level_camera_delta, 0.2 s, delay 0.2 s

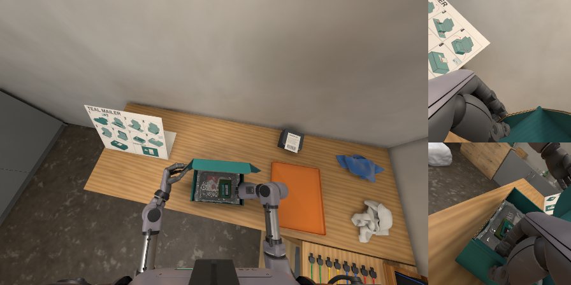R 152 825 15, -5 100 0, -100 -5 2, 4, tips 15 35 124, 21 54 125, 5 53 125, -11 53 121, -30 55 109. L -135 668 132, 85 21 49, 51 -2 -86, 2, tips 14 -37 124, 21 -54 126, 5 -54 125, -11 -54 122, -29 -49 109. Base. Head 0 69. Camera 1685, 0 93 36, 100 0 0

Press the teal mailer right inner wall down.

R499500500500500500496t504526489i499487494m500492495r500497499l498500500 L496503503508519500513t500506500i501489500m500491500r500495500l498491500 B500500500 E500500
